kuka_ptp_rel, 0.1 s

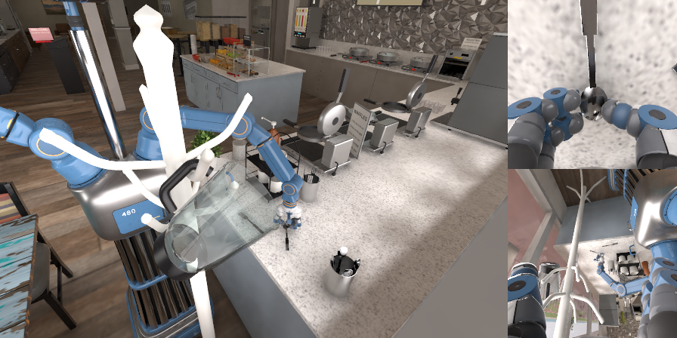R joints -91 -30 -65 80 -22 101 -146, 360 -293 1567, 12 48 -87, -97 26 0, 115, tips 0 -72 116, 15 70 117, -15 70 117. L joints 44 68 0 59 -23 40 25, 457 532 950, 0 0 -100, -62 -79 0, 19, tips 0 21 108, 15 -21 109, -15 -21 110. Torso joints 440. Camera 991 -26 1749, -68 47 -56, 56 83 2

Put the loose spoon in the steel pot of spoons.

L: PTP_REL {A1 -0.19, A2 -1.00, A3 -0.04, A4 0.88, A5 0.07, A6 0.15, A7 0.09}
L: GRIP(4.2)
L: SET_thumb({thumb_x 0.0, thumb_y -1.0, thumb_z -0.4})
